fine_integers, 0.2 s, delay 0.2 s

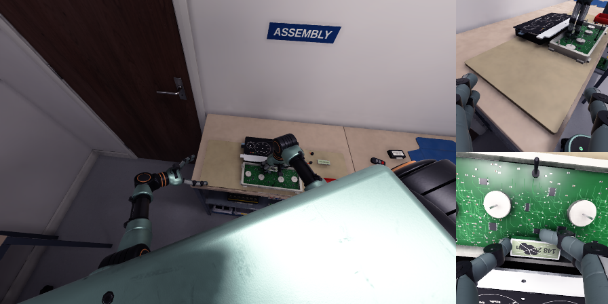R 373 -355 36, -1 -2 -100, 32 95 -2, 44, tips 0 -32 145, 12 17 143, -12 40 147. L 478 -5 78, 15 -89 -42, -99 -16 0, 126, tips 0 75 145, 12 -74 147, -12 -74 147. Base. Head -20 60. Camera 115 -24 828, 47 -17 -87, -34 -94 0
37332,-35470,3562,-5055,-30938,352,4361,0,-3221,14479,1152,1674,14316,-1151,4026,14671,47752,-521,7825,16673,-14190,10627,12610,0,7489,14524,1151,-7408,14653,-1151,-7408,14653,0,0,0,-3501,10456

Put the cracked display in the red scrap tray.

37394,-35338,3534,-5148,-30852,750,3602,0,-2924,14426,1151,2818,14577,-1152,2881,14577,47806,-478,7804,16677,-14191,10622,12610,0,7521,14512,1152,-7409,14653,-1151,-7409,14653,-7,6,-2,-3487,10458
